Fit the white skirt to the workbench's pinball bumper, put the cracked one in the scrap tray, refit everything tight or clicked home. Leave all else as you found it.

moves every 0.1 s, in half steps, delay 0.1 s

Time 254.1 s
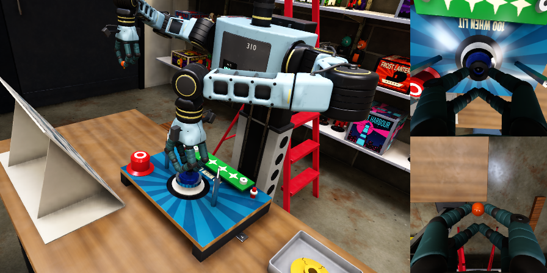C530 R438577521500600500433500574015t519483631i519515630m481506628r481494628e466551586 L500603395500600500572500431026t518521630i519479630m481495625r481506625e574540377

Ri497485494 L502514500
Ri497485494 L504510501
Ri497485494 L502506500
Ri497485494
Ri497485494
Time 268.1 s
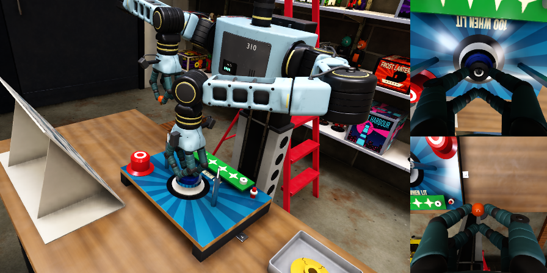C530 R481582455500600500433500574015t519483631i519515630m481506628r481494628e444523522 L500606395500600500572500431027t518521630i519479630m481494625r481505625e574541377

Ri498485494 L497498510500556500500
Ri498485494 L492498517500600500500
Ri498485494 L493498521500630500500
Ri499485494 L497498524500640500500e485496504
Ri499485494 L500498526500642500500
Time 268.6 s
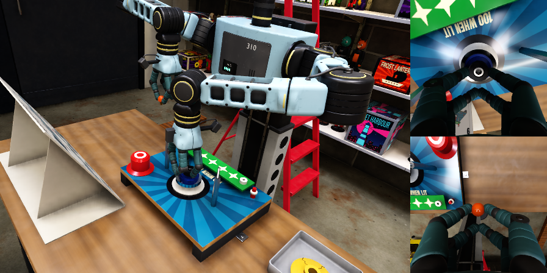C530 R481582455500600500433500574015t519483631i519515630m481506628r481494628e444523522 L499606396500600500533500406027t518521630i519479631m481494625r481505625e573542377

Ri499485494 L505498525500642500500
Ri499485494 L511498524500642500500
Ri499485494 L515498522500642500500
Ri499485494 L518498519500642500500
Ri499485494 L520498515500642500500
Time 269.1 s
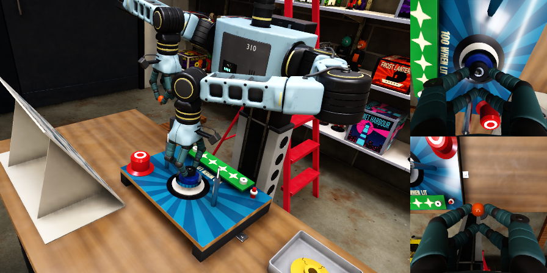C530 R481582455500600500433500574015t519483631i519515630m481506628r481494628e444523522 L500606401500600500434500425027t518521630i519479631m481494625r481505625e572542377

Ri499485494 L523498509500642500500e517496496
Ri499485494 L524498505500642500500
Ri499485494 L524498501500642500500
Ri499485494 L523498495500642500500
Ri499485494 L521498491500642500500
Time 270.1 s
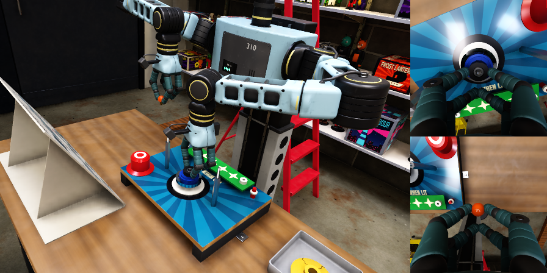C530 R481582455500600500433500574015t519483631i519515630m481506628r481494628e444523522 L508606400500600500469500595027t518521630i519479631m481494625r481505625e580542376

Ri499485494 L497498479500642500500
Ri499485494 L493498481500642500500
Ri499485494 L488498484500642500500e492496501
Ri499485494 L487498488500630500500t500485495i500523491m500510495r500490495
Ri499485494 L491498493500586500500t500497499i500506498m500502499r500498499
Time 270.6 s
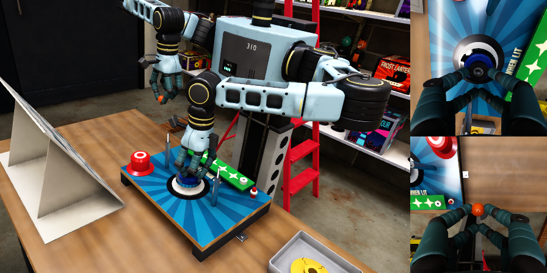C530 R481582455500600500433500574015t519483631i519515630m481506628r481494628e444523522 L507606395500600500567500574027t518521630i519478631m481494625r481505625e580543376

Ri499485494 L496498497500542500500t500502500i500499500m500499500r500501500
Ri499485494 Lt500504500i500497500m500497500r500503500
Ri499485494 L502498502t500506500i500494500m500491501r500509501
Ri499485494 Lt500508500i500492500m500484503r500516503
Ri499485494 L501498504500486500500t500504500i500495500m500483504r500517504
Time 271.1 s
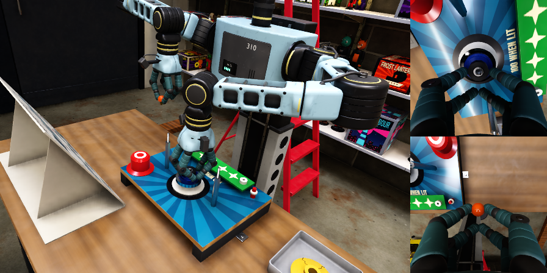C530 R481582456500600500433500574015t519483631i519515630m481506628r481494628e444523522 L506606394500600500590500544035t519525630i519475631m481491626r481509626e579543376

Ri499485494 L507498507500444500500i500499500m500487504r500514504
Ri499485494 L513498512500400500500m500492502r500509502
Ri499485494 L516498516500370500500m500495501r500505501
Ri499485494 L515500520500360500500t500500501e508494499
Ri499485494 L509500523500358500500r500502501
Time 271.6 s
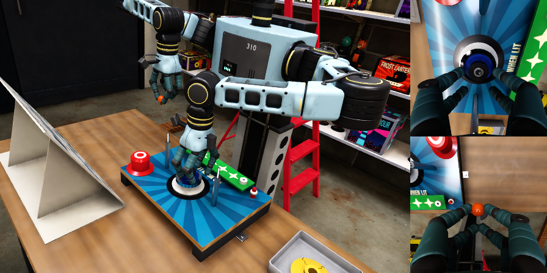C530 R481582455500600500433500574015t519483631i519515630m481506628r481494628e444523522 L507606395500600500561500579043t519529630i519471631m481473630r481527630e581543376

Ri499485494 L505500525500358500500
Ri499485494 L498498526500358500500
Ri499485494 L495498524500358500500
Ri499485494 L491498521500358500500
Ri499485494 L487500518500358500500
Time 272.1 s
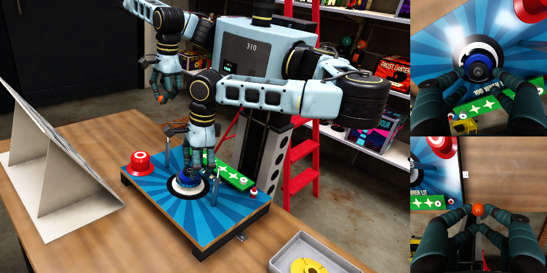C530 R481582455500600500433500574015t519483631i519515630m481506628r481494628e444523522 L508606400500600500461500592043t519529631i519471631m481472631r481529631e580542376

Ri499485494 L484500516500358500500e475492505
Ri499485494 L480498511498358500500e473494504
Ri499485494 L479498507498358500500e475492505
Ri499485494 L479498503500356500500
Ri499485494 L480500497500356500500
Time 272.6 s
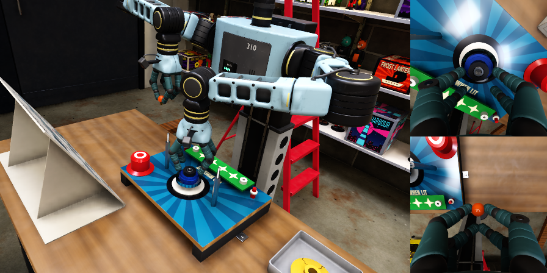C530 R481582455500600500433500574015t519483631i519515630m481506628r481494628e444523522 L504606403500600500401500512043t519529631i519471631m481472631r481529631e575542377

Ri499485494 L481498493500358500500
Ri499485494 L483498490500358500500
Ri499485494 L486500486500358500500
Ri499485494 L490500483498358500500e494498501
Ri499485494 L495500479498358500500e500494500
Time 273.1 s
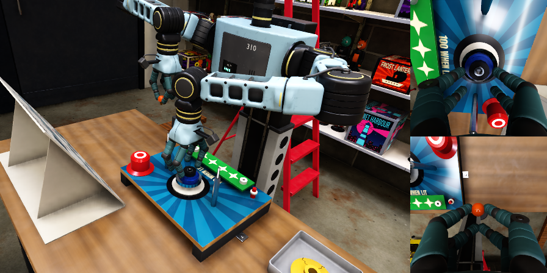C530 R481582456500600500433500574015t519483631i519515630m481506628r481494628e444523522 L500606401500600500441501419043t519529631i519471631m481472631r481529631e572542377

Ri499485494 L499498480498358500500e500494500
Ri499485494 L503498478500358502500e506496499
Ri499485494 L509498481500358502500
Ri499485494 L510500483500372500500t500491500i500508500m500507501r500491500
Ri499485494 L510498489500414500500t500487500i500512500m500511501r500487500
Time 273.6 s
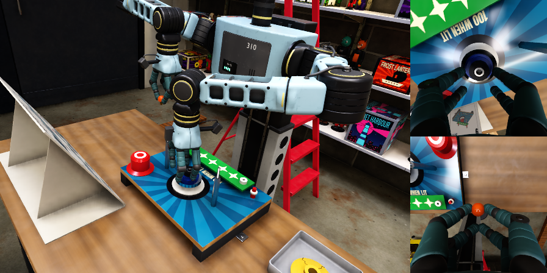C530 R481582456500600500433500574015t519483631i519515630m481506628r481494628e444523522 L499606396500600500541500409043t519529631i519471631m481472631r481529631e573541377

Ri499485494 L505498495500458500500i500512500m500511500
Ri499485494 L502498500t500497498i500505498m500504498r500495498
Ri499485494 Lt500489495i500518493m500514494r500486494
Ri499485494 Lt500481491i500529486m500524488r500476487
Ri499485494 Lt500479491i500530485m500524488r500477487
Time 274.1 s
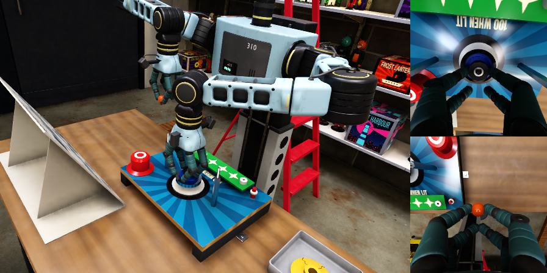C530 R481582455500600500433500574015t519483631i519515630m481506628r481494628e444523522 L500606395500600500572500431029t518523631i519478631m481483629r481516630e574541377

Lt500486495i500520492m500506497r500494497
L499498504500514500500t500492498i500512496m500495502r500505502
L497498510500554500500
L494498517500598500500
L493498521500628500500t500491497i500514495m500499500r500501500
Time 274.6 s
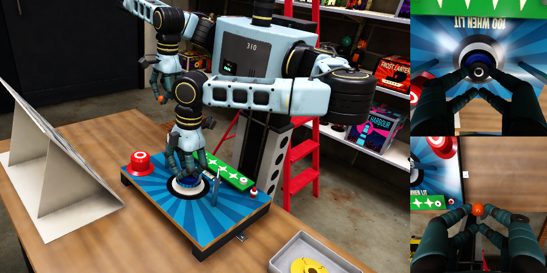C530 R481582455500600500433500574015t519483631i519515630m481506628r481494628e444523522 L500606395500600500566500424029t519522631i519478631m481491626r481508626e574541377

L497498524500638500500t500489496i500517493m500504498r500496498e485496504
L500498526500640500500t500486495i500521492m500507497r500493497
L505498525498640500500t500484494i500524490m500510495r500491495
L509498523500640500500t500482493i500527488m500510495r500490495
L513498522500640500500t500480492i500529486m500512494r500488494
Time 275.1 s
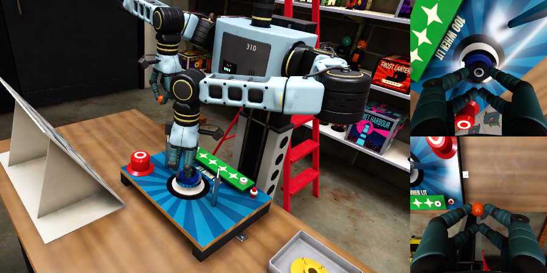C530 R481582455500600500433500574015t519483631i519515630m481506628r481494628e444523522 L499606399500600500473500404028t519522630i519478630m481493625r481506625e572541377

L518496519500642500500i500530486m500512494r500488494
L520496515500642500500
L523498511500640500500e517496496
L524498505500640500500
L524496501500640500500
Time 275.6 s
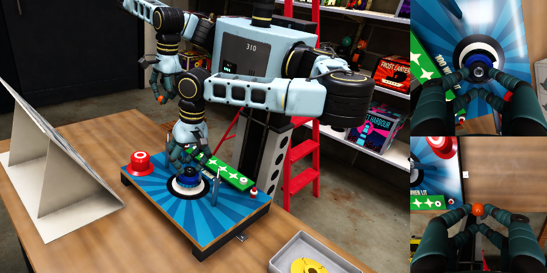C530 R481582455500600500433500574015t519483631i519515630m481506628r481494628e444523522 L502606403500600500403500475027t519522630i519478630m481494625r481505625e574542377

L523496497500640500500
L521498493500640500500
L520498489500640500500
L516496486500642500500e521498497
L512496484500642502500e516498498
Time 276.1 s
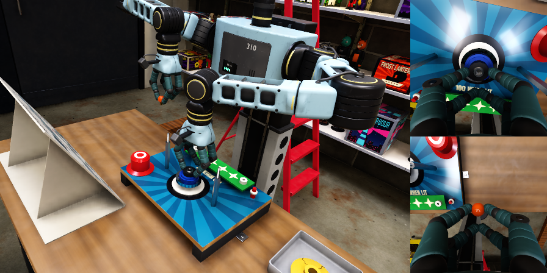C530 R481582455500600500433500574015t519483631i519515630m481506628r481494628e444523522 L507607401500600500429500570027t519521630i519478630m481494625r481505625e578543376

L507496481500642502500e510496499
L503498480500640502500e508498499
L499496480498640500500
L495496481498640500500
L488496484500642500500t500481493m500511494r500489494
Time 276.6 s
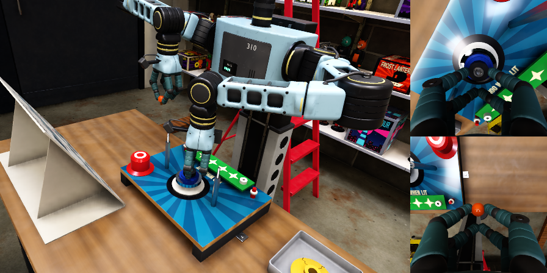C530 R481582455500600500433500574015t519483631i519515630m481506628r481494628e444523522 L508607397500600500525500597027t519521630i519478630m481494625r481505625e581542376

L487496488500628500500t500486495i500523491m500504498r500496498
L491498493500586500500t499484495i500526489m500507497r500493497
L496498497500542500500t499483494i500527488m500508496r500492496
Lt499484495i500526489m500507496r500493496
Lt499482493i500529486m500510494r500490494
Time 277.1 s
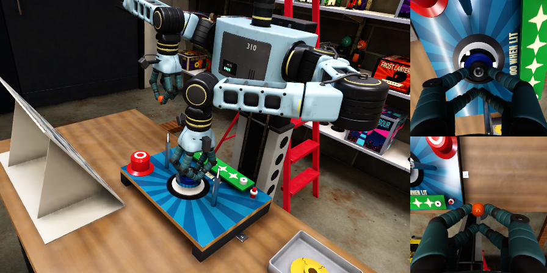C530 R481582455500600500433500574015t519483631i519515630m481506628r481494628e444523522 L506606394500600500586500551027t519521630i519478630m481494626r481505625e580543376

Lt499481492i501531485m500512493r500488493
Lt499487496i500521492m500508496r500492496
Lt500497499i500505498m500502499r500498499
Lt500502500i500498500m500498500r500502500
Lt500504500i500496500m500496500r500504500
Lt500507500i500494500m500490501r500510501
Lt499508501i500492501m500485504r500516504
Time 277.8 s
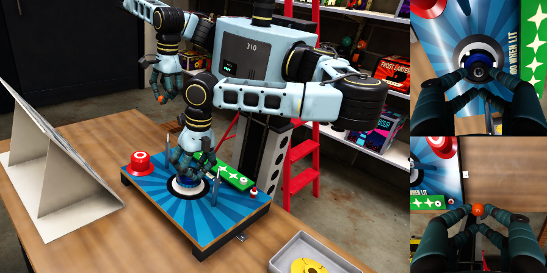C530 R481582455500600500433500574015t519483631i519515630m481506628r481494628e444523522 L506606394500600500586499550032t520524630i519476630m481492626r481507625e579543376

Lt499503501i500496501m500485505r500517505
Li500499501m500488504r500513504
Li500501500m500492502r500509502
Lm500495501r500505501
hold
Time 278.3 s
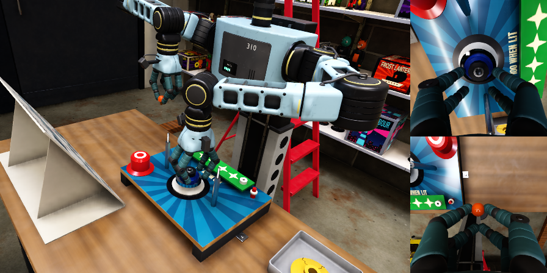C530 R481582455500600500433500574015t519483631i519515630m481506628r481494628e444523522 L506606394500600500587499550043t519529631i519471631m481474631r481526630e579543376

hold
Lm500499500
L502500502m500499500
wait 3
R510502485 L502490500t500508500i500492500m500492500r500509500
R519504466 L502478500t500511500i500489500m500489500r500512500
R533510436 L506462499m500490500
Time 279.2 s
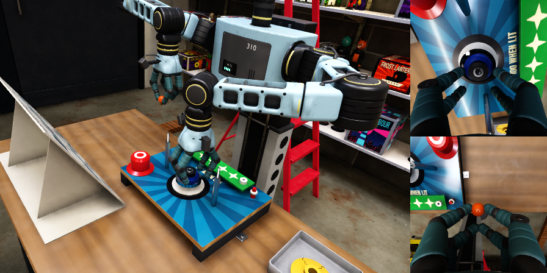C530 R482582454500600500433500574015t519483631i519515630m481506628r481494628e444523522 L506606394500600500587499550049t519533631i519468631m481468631r481532631e580543376

R542514411 L515450496500496502500
R551516396t500512496i499481492m500490495r500510495 L536436485500488500500
R556518388t500514495i499478490m500487493r500513493 L560426474500478500500
R558520389t500516493i499475487m500484491r500516491 L583422465500470500500e584474503
R558522389t500518492i499473485m500482489r500518489 L598428461500466500500
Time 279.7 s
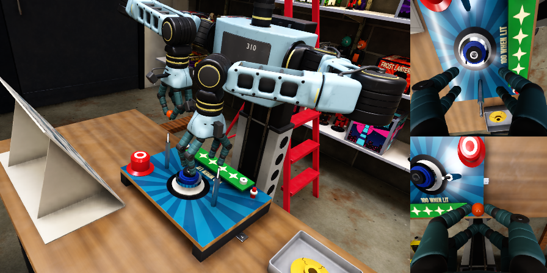C530 R491585434500600502433499574015t519484631i519515630m481506628r481494628e451523501 L512594391500600500582500557063t519540631i519460631m481461631r481540631e586540376

R555528390t500520491i499470483m500479487r500521487 L611444457500462498500
R551536392t500521491i499469482m500478486r500522486 L617460453500460498500
R548548398i499469482 L620474450500458498500
R545554405i499469482 L622484450500456498500
R537552424 L622488450500456498500
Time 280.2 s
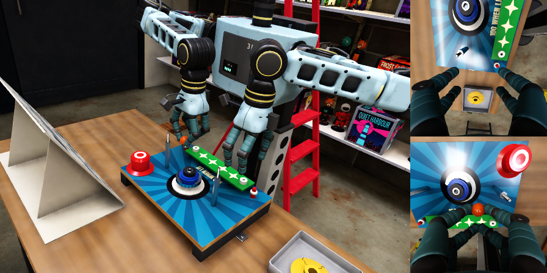C530 R502593411500600502433499574014t519484630i519515630m481505628r481495628e466529480 L536584381499600500563501577063t519540631i519460631m481460631r481540631e610539380

R526542445 L618490451501458496500
R514526472 L600492461501464496500
L574494472500474498500
L544496486500484498500
Rt500515494i499476488m500486492r500515492
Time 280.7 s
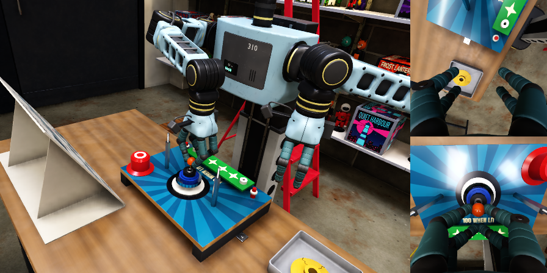C530 R507600401500600501433499574014t519484630i519515630m481505628r481495628e477536471 L557582371499600500541500591063t519540631i519460631m481460631r481540631e629545389

Rt500508497i499485493m500494497r500506497
hold
Ri499485494m500494497
R502500502i499485494
R500506502
R498514500 L500498502
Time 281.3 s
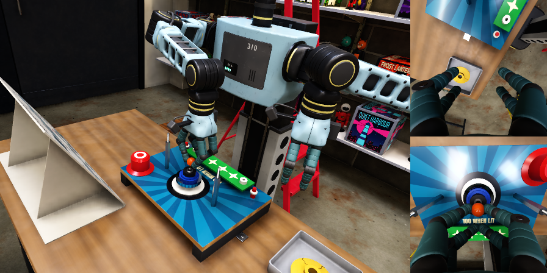C530 R507600401500600500433500574015t519483631i519515630m481506628r481494628e477536471 L559582371500600501539500592063t519540631i519460631m481460631r481540631e631545391

R498518502
R500518502 L500498502
hold
hold
hold
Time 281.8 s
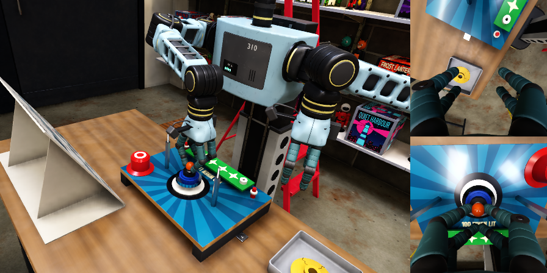C530 R506603401500600500433500574015t519484630i519515630m481506628r481494628e477538471 L559582371500600501539499592063t519540631i519460631m481460631r481540631e630545391

Rt500507498i500488496m500495498r500505498
Rt500502499i500496498m500498499r500502499
Rt500499500i500501500m500501500r500499500
Rt500497500i500503500m500503500r500497500
R501496504t500495500i500505500m500505500r500495500
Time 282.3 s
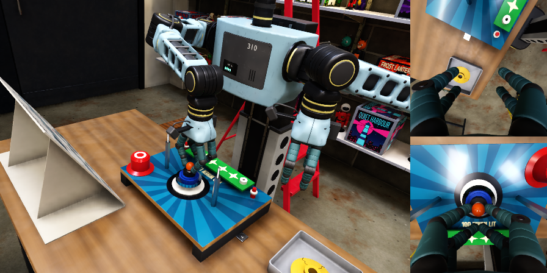C530 R506603401500600500433500574018t519482631i519517630m481507628r481493628e477538471 L559582371500600501539500592063t519540631i519460631m481460631r481540631e630545391

R503490505t499499501i500501501m500503503r500497503
Rt499508498i500488496m500493498r500507498
R501492504t500518494i500475490m500481491r500520491
Rt500502500i500501500m500502501r500498501
Rt500506498i500490497m500495498r500506498
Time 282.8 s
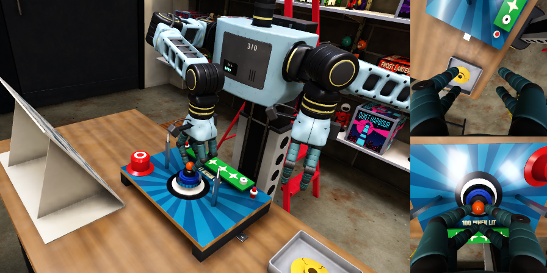C530 R507602401500600500433500574016t519484630i519516630m481506628r481494628e477537471 L559582371500600501539500592063t519540631i519460631m481460631r481540631e630545391

Rt500514494i500478490m500483491r500517491
Rt500520490i500468483m500474484r500526483
Rr500524484
Rt500519491r500525484
hold
R499500504i500469483
R499506504
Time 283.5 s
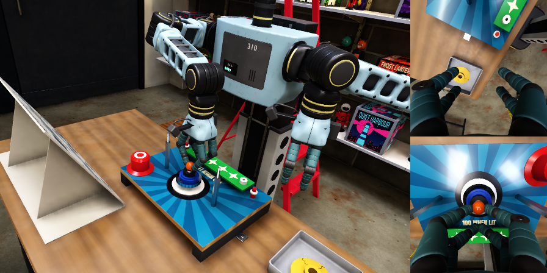C530 R507602401500600500433500574014t519485629i519515630m481505628r481495628e477537471 L559582371500600501539500592063t519540631i519460631m481460631r481540631e630545391

R499514504
R499518504
R499522504
R499522504
hold
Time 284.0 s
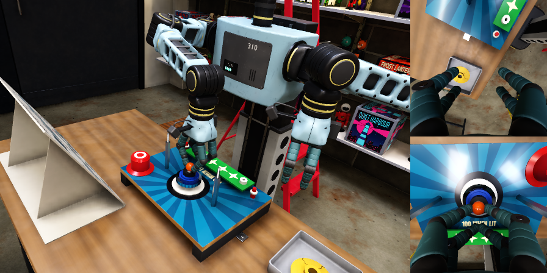C530 R507603401500600499433500574014t519485629i519515630m481505628r481495628e477538471 L559582371500600500539500592063t519540631i519460631m481460631r481540631e630545391

hold
R500518502502498498500
hold
hold
R500508502
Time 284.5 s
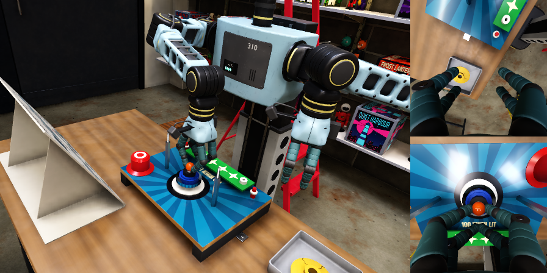C530 R507604401499600499432500574014t519485629i519515630m481505628r481495628e477538471 L559582371500600500539500592063t519540631i519460631m481460631r481540631e630545390

R500500502
R500494502
R500492502
hold
hold
hold
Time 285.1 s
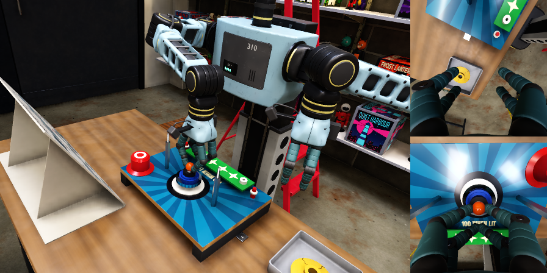C530 R507603401500600500432500573015t519485629i519516631m481505628r481495628e477538471 L559582371500600501539499592063t519540631i519460631m481460631r481540631e630545391

hold
R501498504t500515495i500475488m500481489r500519489
Rt500505499i500491497m500493497r500507497
Rt500499500i500501500m500501500r500499500
Rt500497500i500503500m500503500r500497500
Rt500495500i500505500m500505500r500495500
R500500502t500492500i500506499m500512501r500487501
Rt500494501i500504500m500513502r500487502
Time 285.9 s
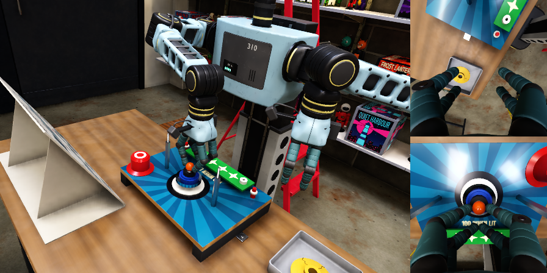C530 R507603401500600500432500573022t519482630i519520631m481508629r481492629e477537471 L559582371500600501539500592063t519540631i519460631m481460631r481540631e630545391

Rt500498501i500502500m500511502r500489502
R499498504t500495501i500505500m500512501r500488501
R501490504t500489500i500512500m500516500r500484500
R501478504m500513500
R501464504t500493500
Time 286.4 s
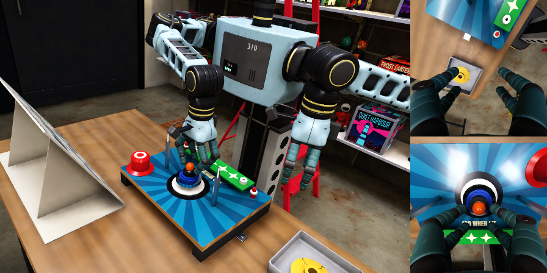C530 R507603401500600500432500573039t519472631i519527631m481526631r481474631e477537471 L559582371500600501539500592063t519540631i519460631m481460631r481540631e630545391

R497452504
R487432506
R472418510
R447424519e474460525
R422444528
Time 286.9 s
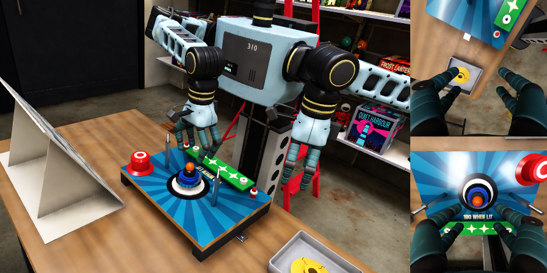C530 R505592401500600500432500573053t519465631i519535631m481534631r481465631e476532473 L559582371500600501539499592063t519540631i519460631m481460631r481540631e630545391

R398472535
R388496537
R388524537
R394546536
R407564534
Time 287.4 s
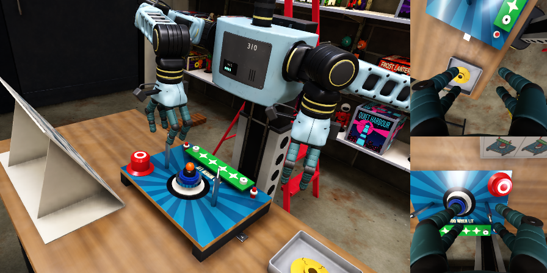C530 R485586407500600500432501573053t519465631i519535631m481534631r481465631e464529482 L559582371500600501539500592063t519540631i519460631m481460631r481540631e630545391

R421572530
R447570519
R470558512
R489536507
hold
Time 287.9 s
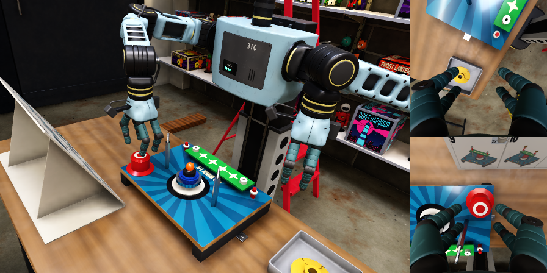C530 R470600412501600500432500573053t519465631i519535631m481534631r481465631e457536487 L559582371500600501539500592063t519540631i519460631m481460631r481540631e631545391

R501504504
hold
hold
R500516502
R500534502
